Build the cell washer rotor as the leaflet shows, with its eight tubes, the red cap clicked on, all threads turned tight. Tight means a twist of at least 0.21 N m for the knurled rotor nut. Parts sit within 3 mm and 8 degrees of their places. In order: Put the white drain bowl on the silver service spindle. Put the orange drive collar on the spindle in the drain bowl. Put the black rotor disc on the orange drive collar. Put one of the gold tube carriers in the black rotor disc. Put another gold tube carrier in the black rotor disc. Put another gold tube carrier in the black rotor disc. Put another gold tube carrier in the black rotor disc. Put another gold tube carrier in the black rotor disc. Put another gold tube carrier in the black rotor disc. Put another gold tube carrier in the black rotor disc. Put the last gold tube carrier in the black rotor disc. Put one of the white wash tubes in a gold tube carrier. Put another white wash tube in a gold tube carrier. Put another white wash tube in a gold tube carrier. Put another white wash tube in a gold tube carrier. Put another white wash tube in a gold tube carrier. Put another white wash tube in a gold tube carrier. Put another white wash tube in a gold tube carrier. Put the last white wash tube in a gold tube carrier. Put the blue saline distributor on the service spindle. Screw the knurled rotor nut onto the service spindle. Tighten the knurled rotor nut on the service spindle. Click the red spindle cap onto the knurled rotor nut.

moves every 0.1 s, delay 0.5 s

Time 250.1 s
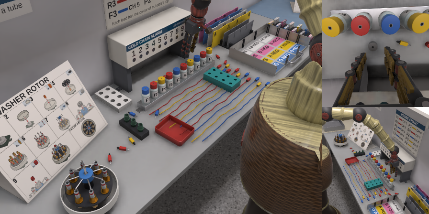C541 R535698583487598512431500427044e572556502

hold
hold
hold
hold
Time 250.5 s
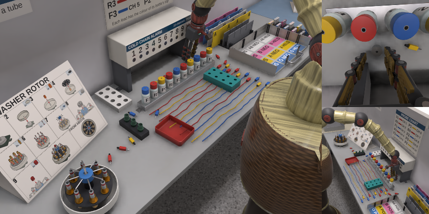C541 R535706585487598512431500428044e572564505

R500498498
R499498497
hold
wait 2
R500504498
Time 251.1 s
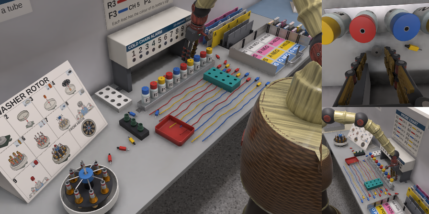C541 R535706585487598513431500428044e572565505

R500510498
R500513498
R500511499500500500472
hold
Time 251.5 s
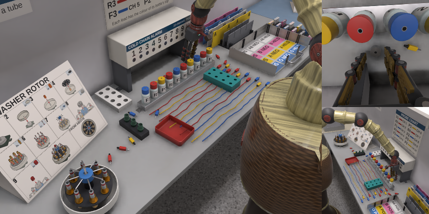C541 R535707585487598513431501428044e572565505

R501500498
hold
hold
hold
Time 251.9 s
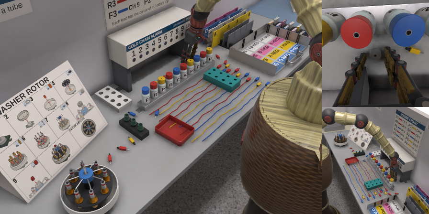C541 R534711585487598512431500428044e571568506

hold
hold
R500497499
R500486498
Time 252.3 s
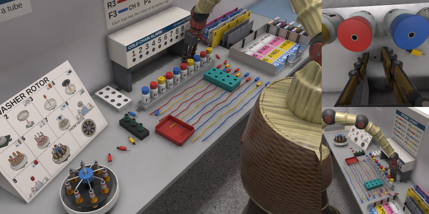C541 R534712585487598512431500428030e571569506

R500474497
R499465495
R498465491
R495465487500500500500
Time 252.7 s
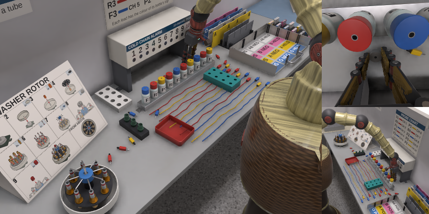C541 R534712585488598512431500428028e571569506

R492466483500499500500
R489466476500497500500
R486467468499494500500
R483468460499490500500
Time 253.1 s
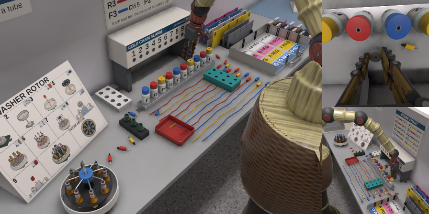C541 R534703583487598513431501428028e572562504

R480470454499485500500
R476474447499480500500
R473476442499476500500
R472479438499472500500
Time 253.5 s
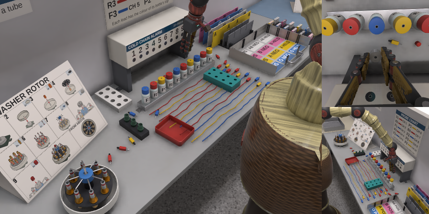C541 R530689576487598513433501426028e571550498

R472481437499468500500
R472484436498465500500
R471486436498464500500
R471488435499462500500
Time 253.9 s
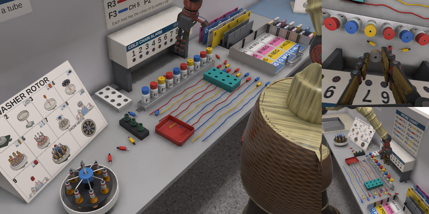C541 R521678556484598510452501412028e569536487

R471489435499460500500
R471489435499458500500
R471491434498457500500
R471491434498457500500
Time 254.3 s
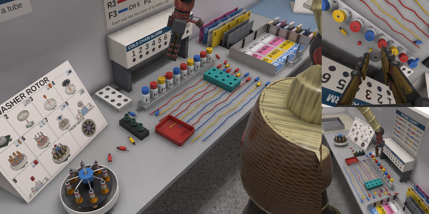C541 R510671531482598501495500400028e565526473

R471492435499456500500
R470492435499456500500
R471493435499456500500
R471493435498456501500
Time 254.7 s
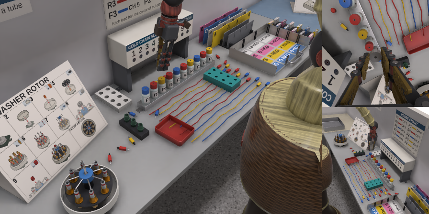C541 R498667504485598491550500413028e560522462

R471493435498457501500
R471494435499458500500
R472495435499459500500
R472496436499461500500
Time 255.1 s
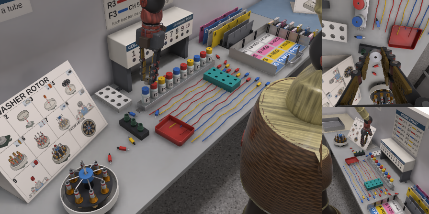C541 R486665478494598483591499459028e552520451

R472495437498463501500
R472496437498465501500
R472496437499467501500
R472497437499469501500
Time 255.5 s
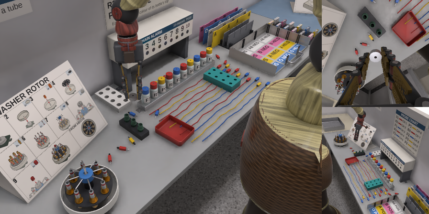C541 R474663451505598482598498519028e543521438

R472498437499472500500
R473500439499477500500
R474501443499482501500
R480504454499489501500
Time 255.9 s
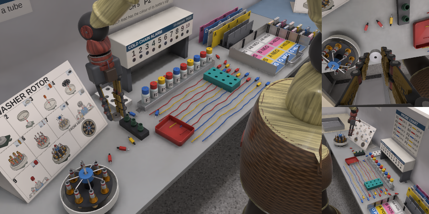C541 R463662428513598485579499561028e534525424

R487506467
R493507481
R496507491
R499506497
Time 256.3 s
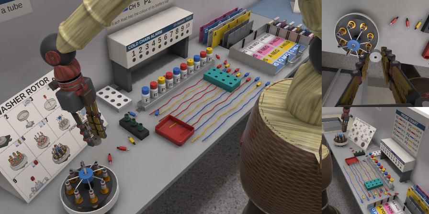C541 R450662399519598492546498589028e525532409

R501504500499500501500
hold
hold
hold
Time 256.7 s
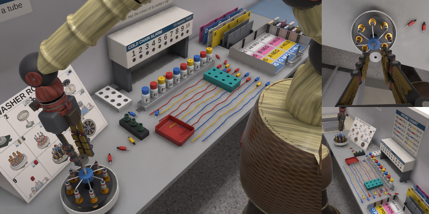C541 R444665386519598493539499592028e520538401

hold
hold
R502499502
R503499503
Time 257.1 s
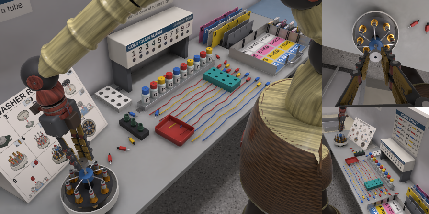C541 R444667386518598492539500592028e519540401

hold
R502497501
hold
R501498500
R501503500
R501510500
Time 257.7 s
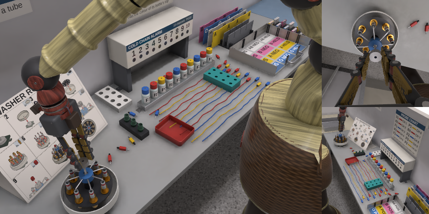C541 R444667386518598492539500592028e519540401

R501511500
R501508500
R501503500
R503504501
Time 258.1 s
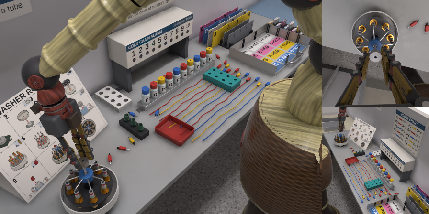C541 R444667386518598492540500592028e519540401

R502506501
R502509501
R502509501
R502507500
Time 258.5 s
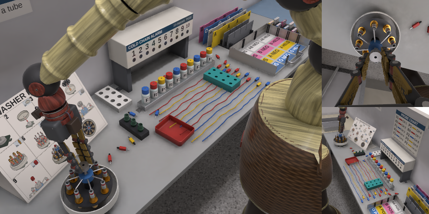C541 R444672386518598492540500592028e517543401

hold
R502501500
hold
hold
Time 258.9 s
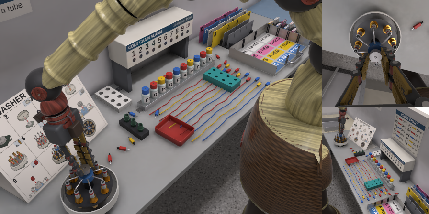C541 R444676386518598492540500592028e517545401

R502501501500500500510
R502501501500500500508
hold
hold
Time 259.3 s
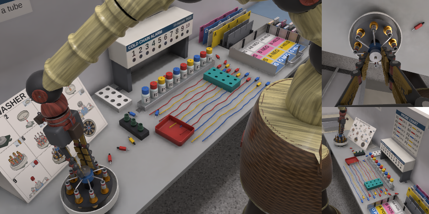C541 R444677386518598492539500592028e516546401

hold
hold
R503497500500499501500
R502498500501496504500
R502499500502493507500
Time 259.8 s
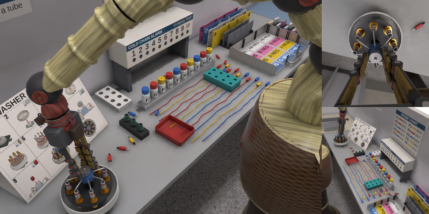C541 R444678386519598492539500592036e516546401

R502499499502491509500
R503499499503491509500
R502498500503491509500
R502499501503492507500
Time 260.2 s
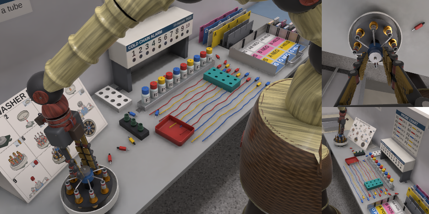C541 R444678386518598493538500592036e516546401

hold
hold
R501498500
R502498500500500501480
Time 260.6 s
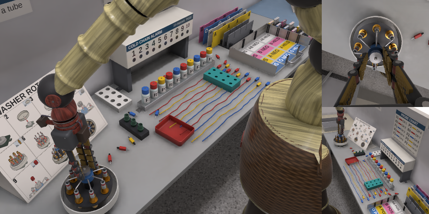C541 R444678386506600498527501596036e520541399

hold
hold
hold
hold
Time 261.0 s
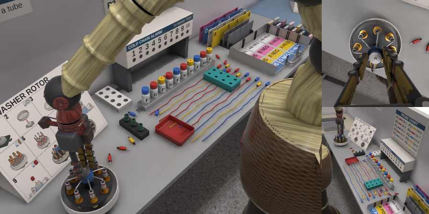C541 R444678386502600500521500598036e522539398

hold
hold
hold
hold
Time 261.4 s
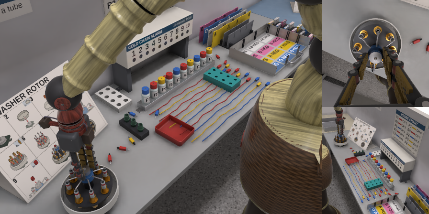C541 R445678386501600500521500598035e523539398

hold
hold
hold
R501498501500523500500
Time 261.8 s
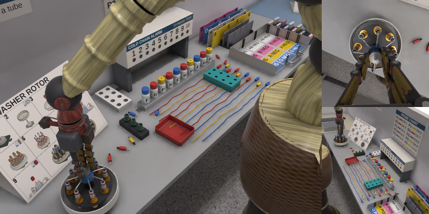C541 R444678386501600500521500598028e523539398

R501498501500546500500
R501498501500556500500
R501498500500557500500
R501498500500557500500
R501498500500557500500
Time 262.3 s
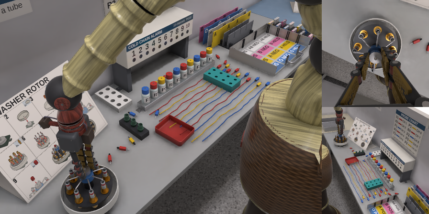C541 R444678386501600500524500597028e523539398

R501498500500557500500
R501498500500557500500
R501498500500557500500
R501498500500557500500
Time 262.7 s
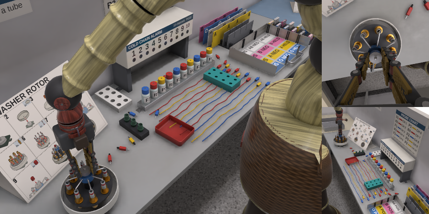C541 R444678386501600500586499551028e523539398

R501498500500557500500
R501498500500557500500
R501497500500557500500
R501497500500558500500
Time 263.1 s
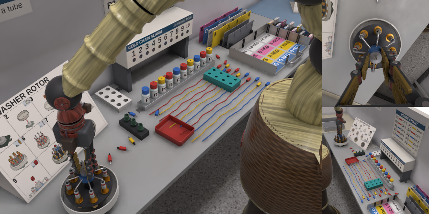C541 R444678386501600500596499472028e522539398

R501497500500558501500
R501497500500557501500
R500497500500557500500
R500497500500557500500
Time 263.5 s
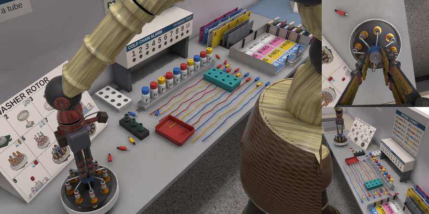C541 R445678386501600500545499411028e522539398

R500497500500557501500
R500497500500557501500
R500497500500557500500
R500497500500557500500
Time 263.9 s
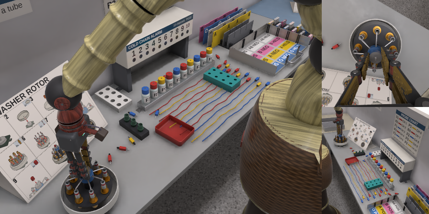C541 R445679386501600500465500406028e522539398

R500497500501557500500
R500497500501557500500
R500497500500557500500
R500497501500557501500
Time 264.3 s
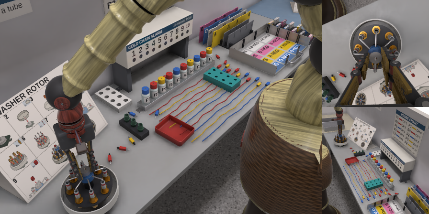C541 R445679386501600499408501462028e522539398

R500497501500557501500
R500497501500554500500
R501497501500535500500
hold
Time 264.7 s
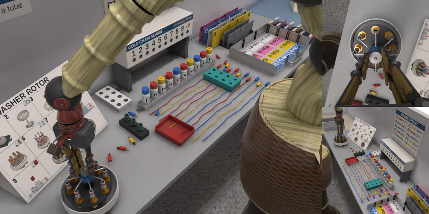C541 R445679386502600500405501532028e522539398

R501497501500502501500
hold
hold
R501497501500500500510
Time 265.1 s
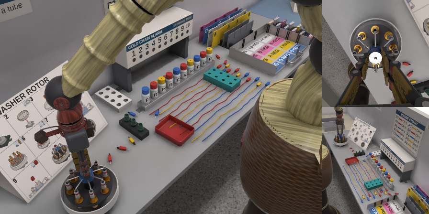C541 R445679386502600500464501593028e522539398

R501497501500500500508
hold
hold
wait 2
R502499500500496500500
